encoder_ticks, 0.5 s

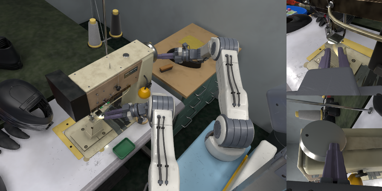R joints 49 66 72 84 75 133, 824 -451 1096, 79 56 -26, -21 -15 -97, 0. L joints -48 81 67 103 -71 -34, 789 -50 949, 68 62 -39, 67 -74 0, 16. Torso joints 855. Camera 272 337 1850, 41 -52 -75, -72 -69 8
2602,2802,2871,3007,2901,3558,0,1499,2967,2811,3219,1242,1658,16,855

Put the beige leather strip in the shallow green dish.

2621,2830,2804,2975,2924,3599,1,1529,2988,2792,3195,1258,1657,16,854
